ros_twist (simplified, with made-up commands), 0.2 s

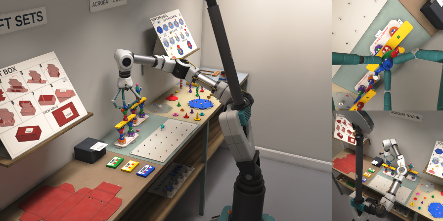R 696 47 174, 4 -1 -100, 99 12 4, 24, tips 0 -19 167, 15 9 166, -16 9 167. Camera -229 1682 1002, 35 -84 -40, -92 -39 0

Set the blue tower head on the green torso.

twist: {linear: {x: -0.002, y: -0.005, z: 0.037}, angular: {x: 0.00, y: 0.00, z: 0.00}}
gripper: {position: 0.025}
thumb: {thumb_x: 0.000, thumb_y: 0.000, thumb_z: 0.000}
index: {index_x: 0.003, index_y: 0.001, index_z: 0.006}
middle: {middle_x: 0.000, middle_y: 0.000, middle_z: 0.000}
